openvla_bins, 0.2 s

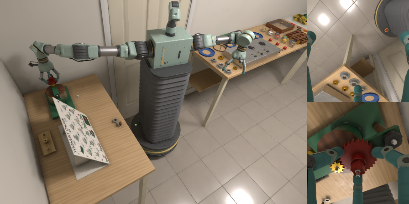R -703 -159 1325, -7 68 73, 47 -62 62, 55, tips 0 -36 146, 30 18 147, -30 17 147. L 586 -255 1419, -7 68 73, -93 21 -29, 142, tips 0 82 147, 71 -41 147, -71 -41 147. Base. Camera 1113, 7 -68 -73

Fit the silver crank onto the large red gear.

128 128 128 128 128 128 121 128 128 128 128 128 128 128 128 128 128 128 128 128 128 128 255 128 128 128 128 128 128 128 128 128 128 128 128
